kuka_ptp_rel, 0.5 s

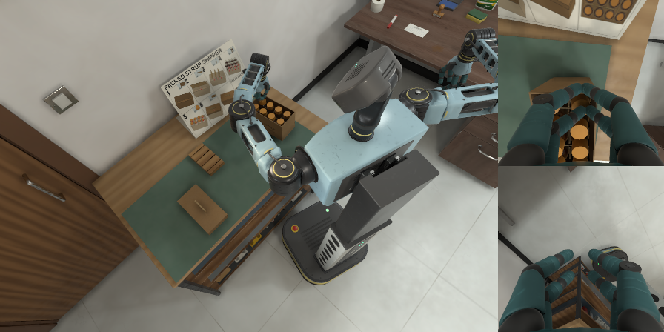R joints 78 125 -88 97 -84 81 -10, 187 -647 169, 0 0 -100, -95 32 0, 20, tips 19 -18 131, 19 18 131, -19 18 131, -19 -18 131. L joints 87 6 -96 51 -94 80 -22, 603 53 135, 12 4 -99, 38 -93 1, 0, tips 19 7 131, 19 -5 131, -19 1 128, -19 14 129. Torso joints 778. Base. Camera -236 411 1148, 46 -12 -88, -46 -88 -12

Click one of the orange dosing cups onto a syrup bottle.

R: PTP_REL {A1 0.10, A2 0.83, A3 0.02, A4 0.61, A5 0.06, A6 -0.07, A7 -0.22}
R: GRIP(20.2)
L: PTP_REL {A1 3.20, A2 9.14, A3 0.64, A4 12.97, A5 0.37, A6 2.27, A7 3.42}
